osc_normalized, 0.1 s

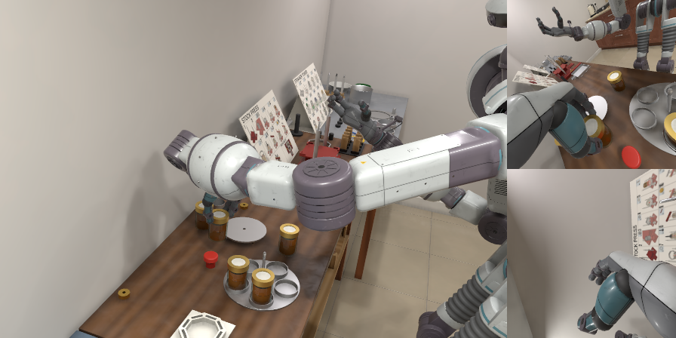R 497 -284 388, 24 66 71, 94 -35 1, 80, tips 21 7 153, 33 108 155, 9 108 155. L 752 195 135, 1 0 -100, 42 91 1, 49, tips 22 -23 153, 34 -92 155, 8 -93 154. Base. Camera 307 1305 862, 27 -86 -43, -94 -33 7

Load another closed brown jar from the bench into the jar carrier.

[0.000, 0.000, 0.000, 0.000, 0.000, 0.000, -0.35, 0.000, 0.000, 0.000, 0.000, 0.000, 0.000, 0.000, 0.000, 0.000, -0.149, 0.059, 0.004, 0.010, -0.011, -0.268, 0.42, 0.000, 0.000, 0.000, 0.000, 0.000, 0.000, 0.000, 0.000, 0.000, 0.000, 0.000, 0.000]
